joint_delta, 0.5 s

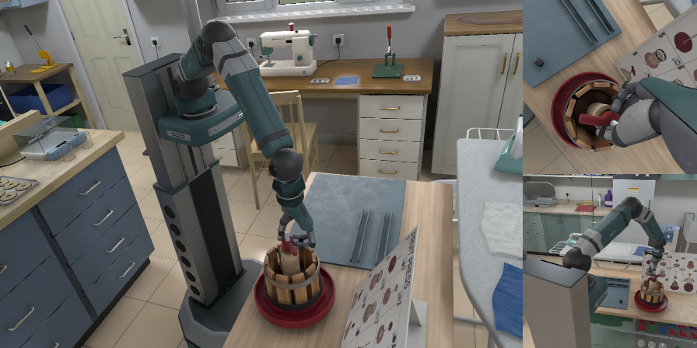R joints 24 54 84 42 -51, 539 -228 1007, -53 -28 -80, 71 36 -60, 19, tips 17 41 124, 23 71 100, 4 79 105. Torso joints 821. Base. Camera 1038 -834 1699, -57 63 -53, 79 59 -14

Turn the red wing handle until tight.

R512524478503760485t501532483i500499500m500493501 B500500500
